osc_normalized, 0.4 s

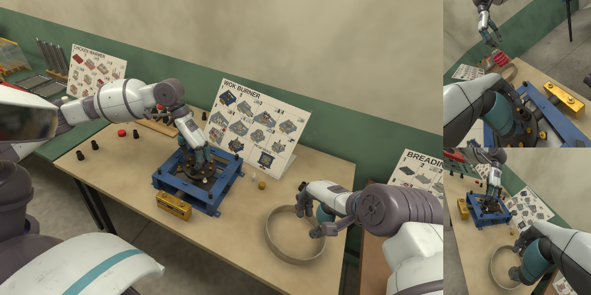R 502 -429 240, 0 0 -100, 82 58 0, 35, tips 22 30 153, 34 86 155, 9 86 154. L 610 -14 144, 1 -1 -100, 16 99 0, 37, tips 21 -28 153, 34 -86 154, 9 -85 155. Base. Camera 102 -351 768, 67 30 -68, 46 -88 6

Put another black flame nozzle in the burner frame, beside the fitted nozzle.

[0.000, 0.000, 0.000, 0.000, 0.000, 0.000, 0.40, 0.000, 0.000, 0.000, 0.000, 0.000, 0.000, 0.000, 0.000, 0.000, 0.371, 0.316, 0.075, 0.004, -0.006, 0.266, 0.43, -0.002, -0.016, 0.000, 0.000, 0.000, 0.000, 0.000, 0.000, 0.000, 0.000, 0.000, 0.000]
